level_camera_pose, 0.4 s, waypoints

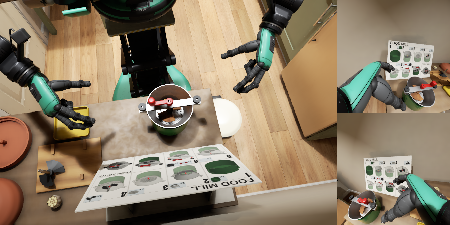R -213 546 236, 74 66 14, 19 0 -98, 96, tips 15 -10 124, 24 100 125, 6 104 125, -10 40 66, -22 39 60. L 180 555 335, -71 68 -19, -26 0 96, 96, tips 15 10 124, 24 -100 125, 6 -104 125, -10 -40 66, -21 -39 60. Base. Camera 800, 0 93 36, 100 0 0
R447637309574566514519500402096t500500500i500500500m500500500r500500500l500500500 L545639334429568481474500596096t500500500i500500500m500500500r500500500l500500500 B500500500

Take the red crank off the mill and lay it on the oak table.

R454637312572567516522500403060t500520501i500480500m500479500 L543641334430568481474500596060t500480501i500520500m500521500
